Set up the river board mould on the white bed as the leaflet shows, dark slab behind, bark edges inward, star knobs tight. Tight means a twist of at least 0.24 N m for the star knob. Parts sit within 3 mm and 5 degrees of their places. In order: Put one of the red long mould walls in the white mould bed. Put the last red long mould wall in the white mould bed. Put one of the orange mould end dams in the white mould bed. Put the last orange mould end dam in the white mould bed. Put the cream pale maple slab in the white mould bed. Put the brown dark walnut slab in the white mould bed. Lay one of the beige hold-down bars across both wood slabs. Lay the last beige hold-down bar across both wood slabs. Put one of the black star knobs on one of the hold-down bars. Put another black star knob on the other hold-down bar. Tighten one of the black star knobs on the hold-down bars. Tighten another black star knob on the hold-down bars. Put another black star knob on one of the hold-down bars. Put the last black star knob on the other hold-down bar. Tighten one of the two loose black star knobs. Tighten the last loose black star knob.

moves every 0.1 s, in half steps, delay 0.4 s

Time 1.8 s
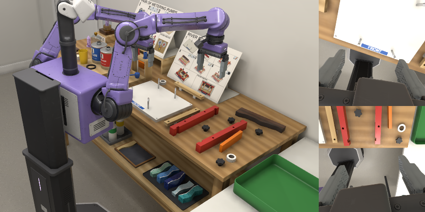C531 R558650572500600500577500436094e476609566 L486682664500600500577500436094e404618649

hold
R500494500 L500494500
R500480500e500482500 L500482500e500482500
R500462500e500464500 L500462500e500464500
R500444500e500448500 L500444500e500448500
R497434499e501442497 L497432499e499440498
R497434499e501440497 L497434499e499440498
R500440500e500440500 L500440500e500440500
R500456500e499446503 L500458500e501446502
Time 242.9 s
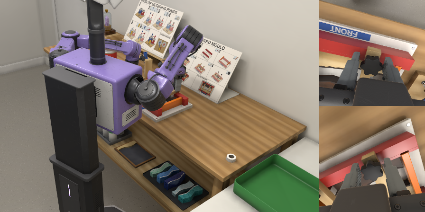C531 R530718666500600500549500413044e536622593 L473718663500600500424500565043e392664686

R500500500500368500500e537542490 L500498500500368500500
R500500500500408500500 L500498500500408500500
L500498500498448501500
hold
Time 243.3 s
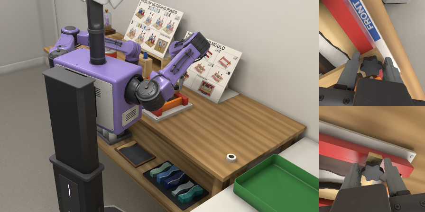C531 R530718666500600500596500474044e544628591 L473718663500600500400500492043e392658686

hold
hold
hold
R500500500500500500460 L500500500500500500460
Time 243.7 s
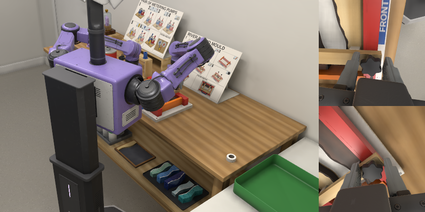C531 R530718666500600500598500522044e548633590 L473718663500600500416500446043e392653685

R500500500500500500460 L500500500500500500460
R500498500500500500464 L500500500500500500490
L500500500500500500490
R500498500500518500500 L500500500500518500490
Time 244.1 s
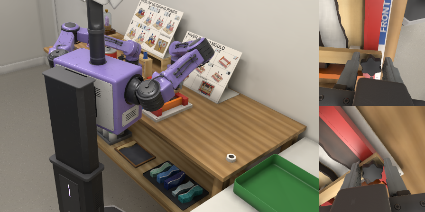C531 R530718666500600500597500523044e549633590 L473718663500600500417500445039e392653685

R500500500500560500500 L500500500500562500500e501518502
R500500500500606500500 L500500500500608500500
R500500500500638500500e463460510 L500500500500642500500e497540503
R500500500500654500500 L500500500500656500500
R500500500500658500500e453458512 L500500500500662500500e499546503
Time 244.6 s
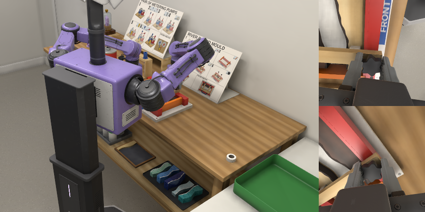C531 R530718666500600500598500522034e548633590 L473718663500600500416500446033e392653685

R500500500500660500500 L500500500500664500500
R500500500500662500500e447462514 L500500500500664500500e498546501
R500500500500662500500 L500500500500664500500
R500500500500662500500 L500500500500664500500e497544499
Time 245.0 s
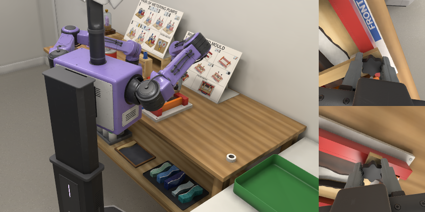C531 R530718666500600500593500462034e544628591 L473718663500600500400500505033e392658686

R500500500499646498500 L502500499500648500500
R500498500499604498500 L502500499499604498500
L501500497499560498500
hold
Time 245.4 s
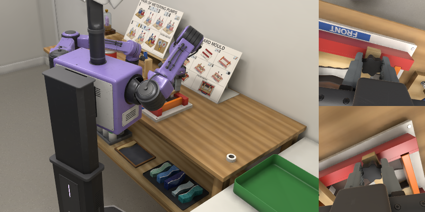C531 R530718666500600500533500406034e536622593 L473718663500600500438500578033e392664686

L499500498500512500500
hold
hold
hold
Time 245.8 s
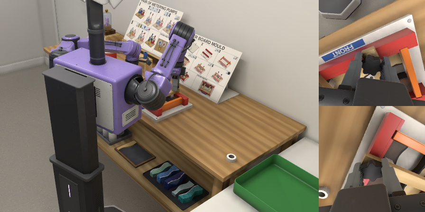C531 R530718666500600500473500404035e528619595 L473718663500600500495500600035e392669686

R500498500500502500511 L499500498500504500511
hold
hold
hold
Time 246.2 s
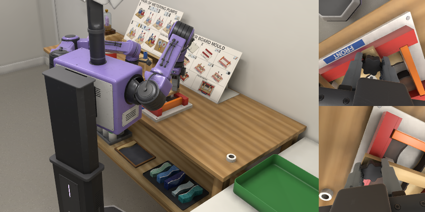C531 R530718666500600500470500405035e528618595 L473718663500600500499500600034e392669686

R499492498 L494490501
R499472494 L475466502
R499446483e504470468 L451432504e453466496
R498418464e503450446 L424398506e429446492
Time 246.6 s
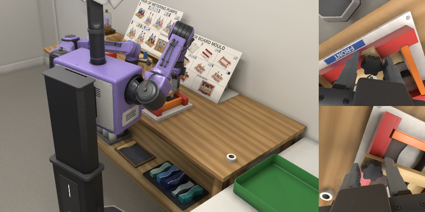C531 R530718666500600500469500405046e528618595 L473718663500600500500500600045e392669686

R493404444e502436425 L412382508e418438485
R491402423 L416388508e422440481
R490412417500500500500 L434412504
R494430424 L460446502499500503500
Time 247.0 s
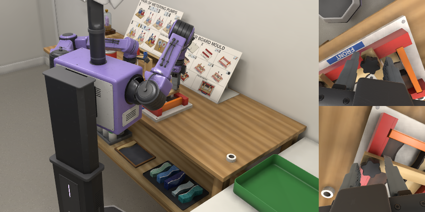C531 R530714665500600500469500405046e527617594 L469713664501600500500500600045e389667685

R494452441
R498472464
hold
hold
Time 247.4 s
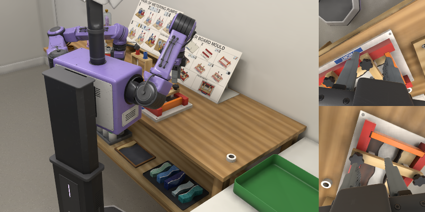C531 R529699654501600501469501405046e528607582 L457697665501600500500500600045e377658683

hold
hold
hold
hold
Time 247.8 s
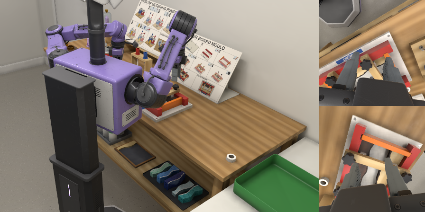C531 R529695649500600500469500405046e527602574 L455695665500600500500500600045e375657682

hold
hold
hold
hold
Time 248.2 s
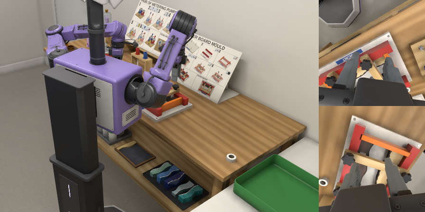C531 R529695649500600500469500405046e527602574 L455695665500600500500500600045e375656682

hold
hold
hold
hold
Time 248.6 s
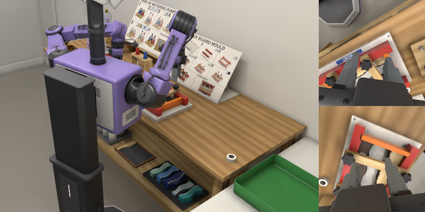C531 R529695649500600500469500405046e527602574 L455695665500600500500500600045e375656682

done
